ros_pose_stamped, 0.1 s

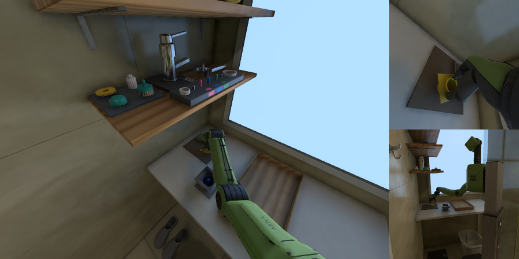R 717 -71 70, 16 -23 -96, 84 54 2, 25, tips 16 18 124, 15 72 125, 7 44 66, -10 41 59. Base. Camera 137 0 680, 78 1 -63, 1 -100 0
pose: {position: {x: 0.7170, y: -0.0713, z: 0.0705}, orientation: {x: 0.476, y: 0.868, z: -0.060, w: 0.128}}
gripper: {position: 0.0251}
thumb: {thumb_x: 0.0162, thumb_y: 0.0177, thumb_z: 0.1242}
index: {index_x: 0.0147, index_y: 0.0721, index_z: 0.1253}
middle: {middle_x: 0.0067, middle_y: 0.0436, middle_z: 0.0659}
ring: {ring_x: -0.0102, ring_y: 0.0414, ring_z: 0.0587}
base: {forward: 0.0000, left: 0.0000, turn_left: 0.000}

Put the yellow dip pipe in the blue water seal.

pose: {position: {x: 0.6951, y: -0.0795, z: 0.1034}, orientation: {x: 0.480, y: 0.866, z: -0.061, w: 0.128}}
gripper: {position: 0.0103}
thumb: {thumb_x: 0.0158, thumb_y: 0.0227, thumb_z: 0.1242}
index: {index_x: 0.0157, index_y: 0.0671, index_z: 0.1252}
middle: {middle_x: 0.0066, middle_y: 0.0446, middle_z: 0.0663}
ring: {ring_x: -0.0102, ring_y: 0.0414, ring_z: 0.0597}
